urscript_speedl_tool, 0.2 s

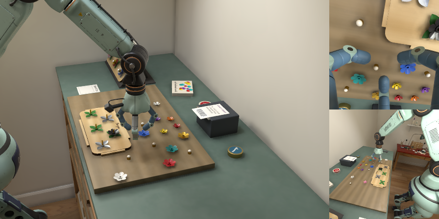R -83 678 1056, -1 100 1, 1 -1 100, 44, tips 0 -30 133, 26 15 133, -26 15 132. Base. Camera 761, 0 49 87, 100 -1 0

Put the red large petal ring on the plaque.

speedl(in_tool([-0.185, -0.147, -0.003, 0.03, -0.01, -0.43]), a=5)
rq_move(176)
set_thumb([0.000, 0.000, 0.000])
set_index([0.000, 0.000, 0.000])
set_middle([0.000, 0.000, 0.000])
set_base([0.000, 0.000, 0.00])
